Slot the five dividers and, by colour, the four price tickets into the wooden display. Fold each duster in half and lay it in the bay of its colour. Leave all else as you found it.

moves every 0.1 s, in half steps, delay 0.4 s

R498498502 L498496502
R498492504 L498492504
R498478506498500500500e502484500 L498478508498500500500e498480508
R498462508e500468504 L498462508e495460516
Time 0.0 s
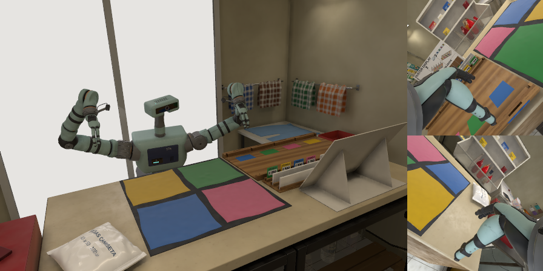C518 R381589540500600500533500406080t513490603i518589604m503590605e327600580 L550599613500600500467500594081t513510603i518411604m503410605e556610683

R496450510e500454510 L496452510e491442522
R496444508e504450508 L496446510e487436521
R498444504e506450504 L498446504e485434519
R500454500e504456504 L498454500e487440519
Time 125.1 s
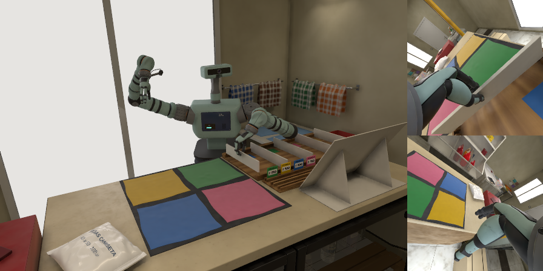C518 R428557599500600500492500400080t513490603i518589604m503590605e397566663 L544626572497600499590503544004t512470605i518454606m504453605e619615621

Le516462503
Le514464505
hold
hold
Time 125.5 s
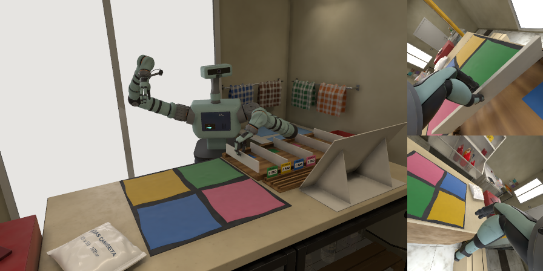C518 R428557599500600500492500400080t513490603i518589604m503590605e397566663 L544626572497600499590503544004t512470605i518454606m504453605e619614621

hold
L500496502
hold
hold
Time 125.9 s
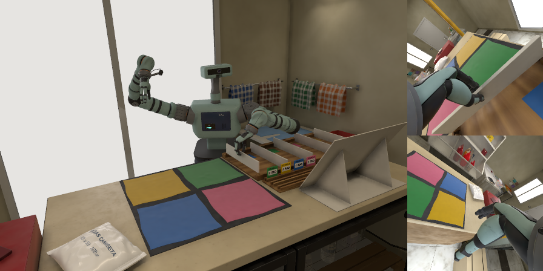C518 R428557599500600500492500400080t513490603i518589604m503590605e397565663 L544625572497600499590503544004t512470605i518454606m504453605e622607622

hold
L502498502
L502500502500498500500
hold
L502500502
L502500502502498500500t502492498i500507498
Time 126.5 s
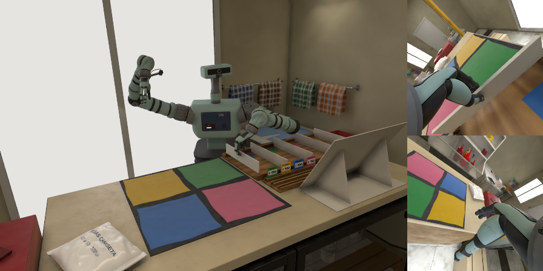C518 R428557599500600500492500400080t513490603i518589604m503590605e397566663 L544626572497600499590503544004t512470605i518454606m504453605e622608622

hold
L502498502
hold
hold
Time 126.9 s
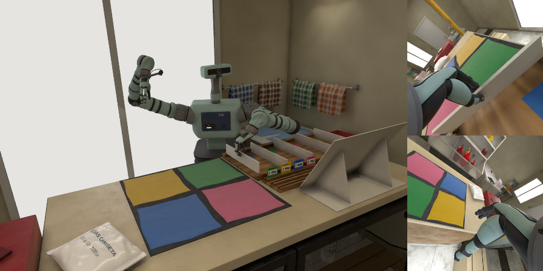C518 R428557599500600500492500400080t513490603i518589604m503590605e397566663 L544626572497600499589503545004t512470605i518454606m504453605e622608622

hold
Li499505498m500502500
L500494502
L500494502502498500500t501493498m500502499
hold
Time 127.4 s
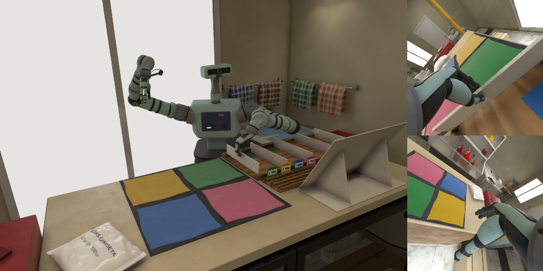C518 R428557599500600500492500400080t513490603i518589604m503590605e397566663 L544627572497600500589502546004t512470605i519455606m504453605e622608622

L502496502500498500500
L502496502500496500500
L500496502502496498500
hold
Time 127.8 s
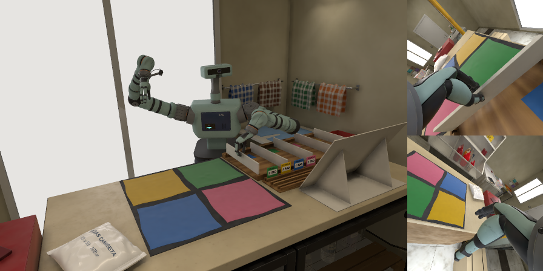C518 R428557599500600500492500400080t513490603i518589604m503590605e397566663 L544626572497600501588502547004t512470605i518454606m504453606e622608622

L500498502500498500500
L502498502500498500500
hold
hold
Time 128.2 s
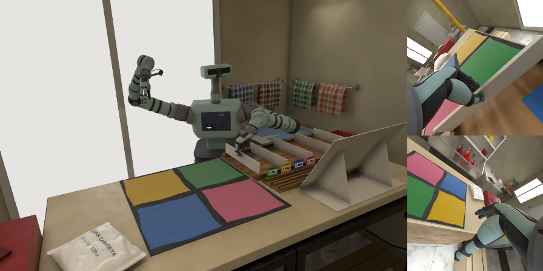C518 R428557599500600500492500400080t513490603i518589604m503590605e397566663 L544626572498600502587501549004t512470605i518454606m504453605e622607622

hold
L500498504
L500500504
L502500502
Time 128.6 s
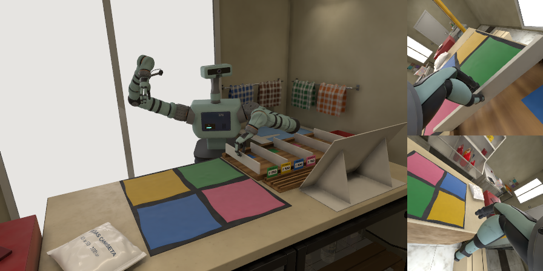C518 R428557599500600500492500400080t513490603i518589604m503590605e397566663 L544626572498600502587501549004t512470605i518454606m504453605e622607622

L502500502
L500500504
hold
L500498504
L500500504498500498500
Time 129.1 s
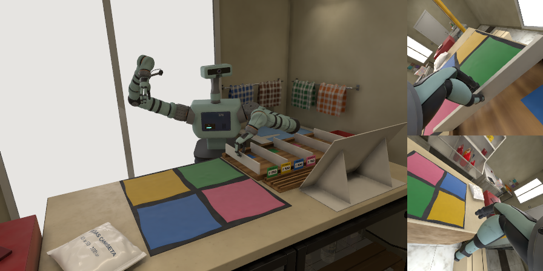C518 R428557599500600500492500400080t513490603i518589604m503590605e397566663 L544627572498600502587501549004t512470605i518454606m504453605e622607622

hold
hold
L502498502498500500500
hold
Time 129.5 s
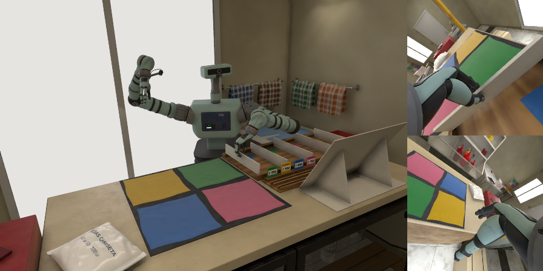C518 R428557599500600500492500400080t513490603i518589604m503590605e397566663 L544627573498600502587501549004t512470605i518454606m504453605e622607622

L500498504
hold
hold
hold
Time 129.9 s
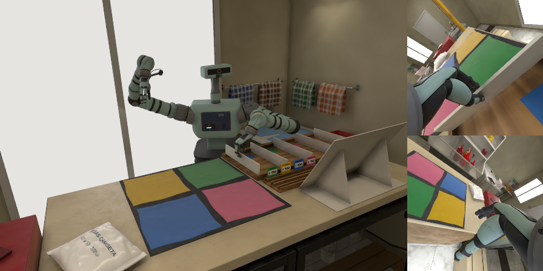C518 R428557599500600500492500400080t513490603i518589604m503590605e397566663 L544628573499600501587500549004t512470605i518454606m504453605e622607622

L502496500
hold
L502496500
L502498500
hold
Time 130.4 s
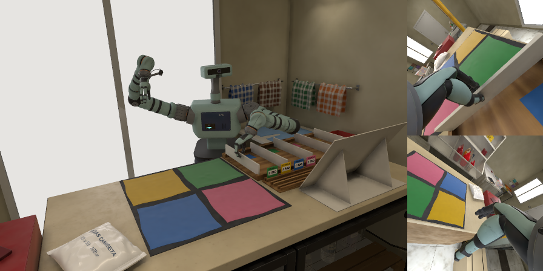C518 R428557599500600500492500400080t513490603i518589604m503590605e397566663 L544628573499600501587500549004t512470605i518454606m504453606e622608622

L502498502
L502500502
hold
hold
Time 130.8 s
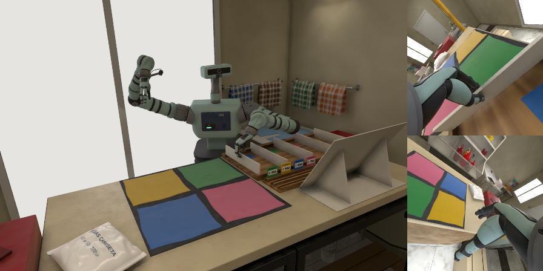C518 R428557599500600500492500400080t513490603i518589604m503590605e397566663 L544628572499600501587500549004t512470605i518454606m504453605e622608622

L500498502
hold
hold
L502498504
L502500504
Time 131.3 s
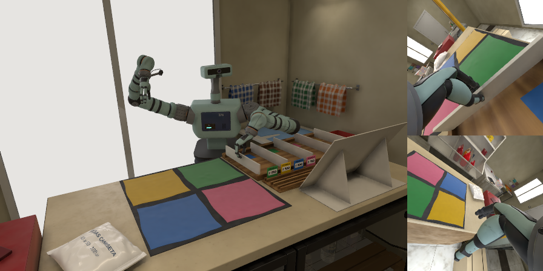C518 R428557599500600500492500400080t513490603i518589604m503590605e397566663 L544629572499600501587500549004t512470605i518454606m504453605e622608622

L502502502
L500504502
L500506504
L500506504
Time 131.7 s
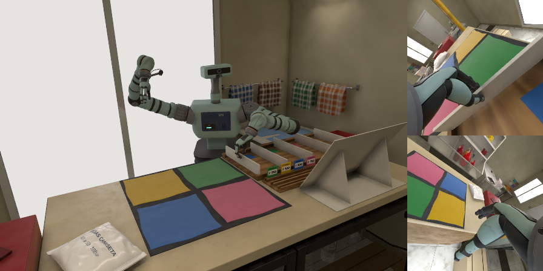C518 R428557599500600500492500400080t513490603i518589604m503590605e397566663 L544629572499600501587500549004t512470605i518454606m504453605e622608622

L500506502
L500506502
L502504504
hold
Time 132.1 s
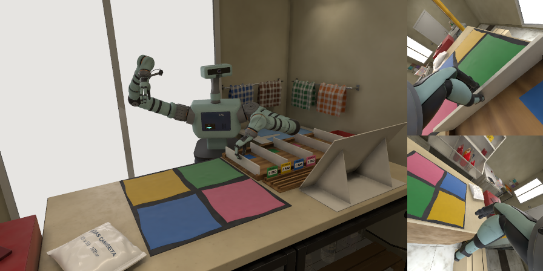C518 R428557599500600500492500400080t513490603i518589604m503590605e397566663 L544631572499600501587500549004t512470605i518454606m504453605e622609623

hold
L500500502
Lt503493498m500501500
hold
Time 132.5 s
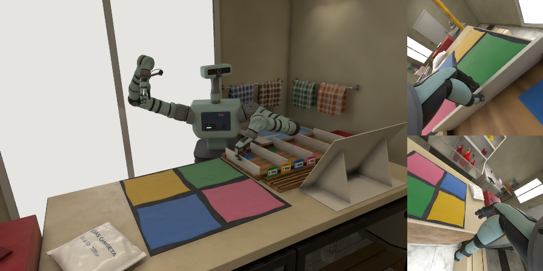C518 R428557599500600500492500400080t513490603i518589604m503590605e397565663 L544632573499600501587500549004t512470605i518454606m504453605e622610623

Lt502495499i499504499
Lt500498500i500501500m500501500
Lt500501500i500499500m500500499
Lt500501500m500499500
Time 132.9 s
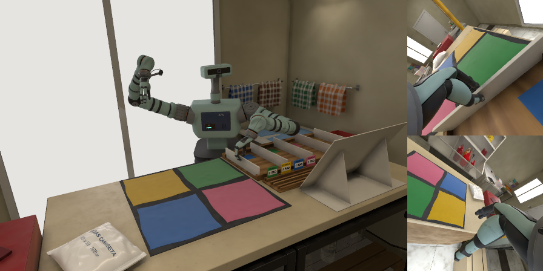C518 R428557599500600500492500400080t513490603i518589604m503590605e397566663 L544632573499600501587500549004t512470605i518454606m504453606e622610623

Lt500502500i500498500m500498500
Lt500502500i500497500m500497500
Lt500505500i500493500m500494500
Lt500507499i500490499m500492499
Lt500505499m500494500
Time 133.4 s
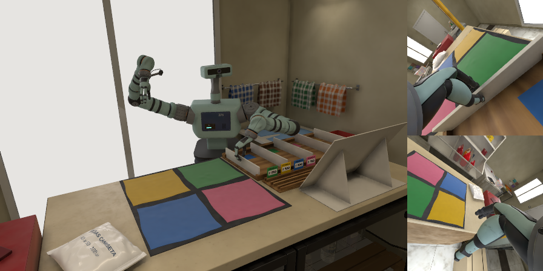C518 R428557599500600500492500400080t513490603i518589604m503590605e397566663 L544632573499600501587500549007t512472605i518453606m504452605e622610623

Li499496499
hold
Lt501500500
hold
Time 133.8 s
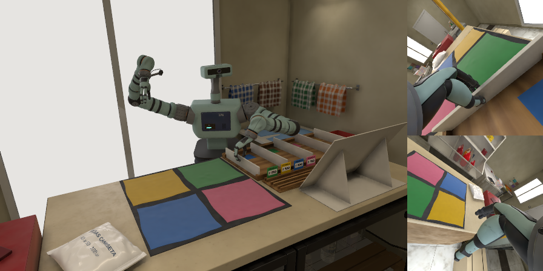C518 R428557599500600500492500400080t513490603i518589604m503590605e397566663 L544633573499600501587500549017t512476605i518447606m504446605e622610623

hold
L502478502
L502460502
L500452502
L502450502
L506454502498494498500
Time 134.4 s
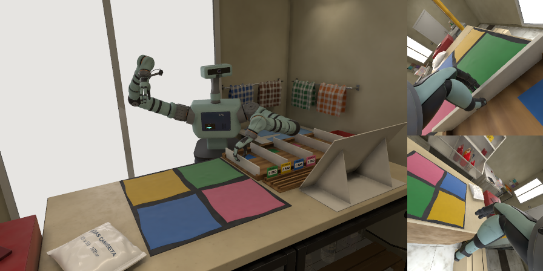C518 R428557599500600500492500400080t513490603i518589604m503590605e397566663 L544633573499600501587500549023t513479604i517443605m504443605e622610623

L512460499498488498500
L518464495500478500500
L526468493500468500500
L530478493500466500500
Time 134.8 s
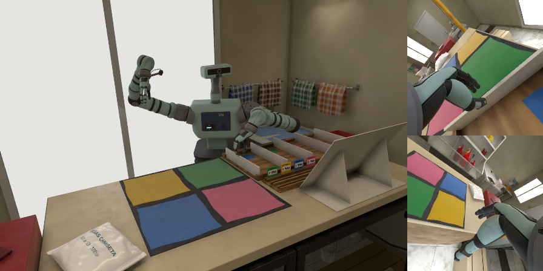C518 R428557599500600500492500400080t513490603i518589604m503590605e397565663 L544623572499600501587500549023t513479604i517443605m504443605e622604622

L530484493500466500500
L526490493500468500500
L520494495500474498500
L512496497498486498500
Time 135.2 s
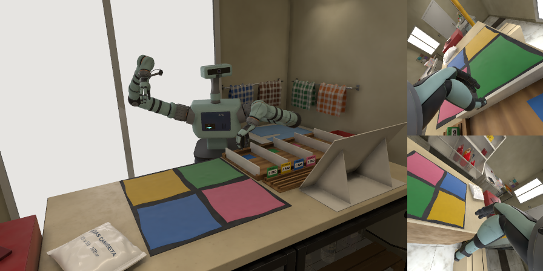C518 R428557599500600500492500400080t513490603i518589604m503590605e397566663 L548616571500600500578500563023t513479604i517443605m504443605e624598623

L504496500498496500500
hold
hold
B501497502
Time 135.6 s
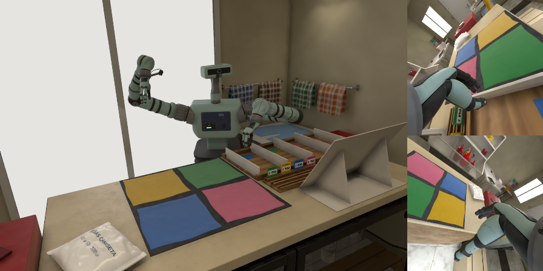C518 R428557599500600500492500400080t513490603i518589604m503590605e397566663 L554614569500600500561499580023t513479604i517443605m504443605e626594625

B504490507
B508479515
B513468522
B517459528
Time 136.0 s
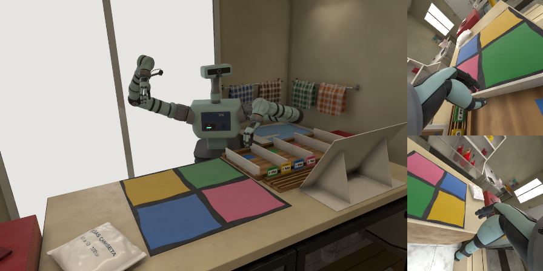C518 R428557599500600500492500400080t513490603i518589604m503590605e397566663 L554614569501600500559500581023t513479604i517443605m504443605e627594626

B519452534
B522446538
B524443540
B524442541
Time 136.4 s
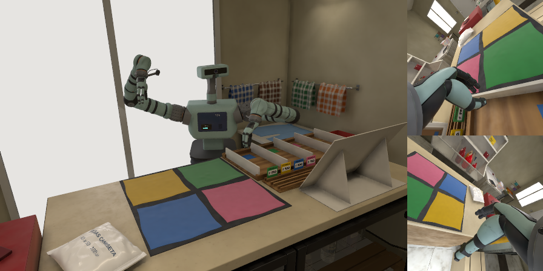C518 R424556591500600500498500400080t513490603i518589604m503590605e390566655 L551614568500600499555500584023t513479604i517443605m504443605e621594627

B524443540
B523446538
B520451534
B517458529
